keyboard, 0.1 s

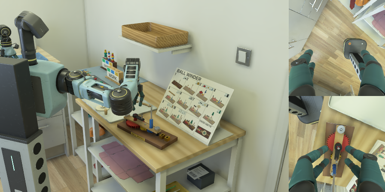R -52 676 1441, 2 100 0, 57 -1 82, 40, tips 19 -28 131, 19 28 131, -19 28 131, -19 -28 131. L -798 574 1743, 0 100 0, 94 0 -34, 112, tips 19 66 131, 19 -66 131, -19 -66 131, -19 66 131. Base. Camera 1620, 0 40 92, 100 0 0

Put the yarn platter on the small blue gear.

R> a15 f6 w21 k1 q4 l1
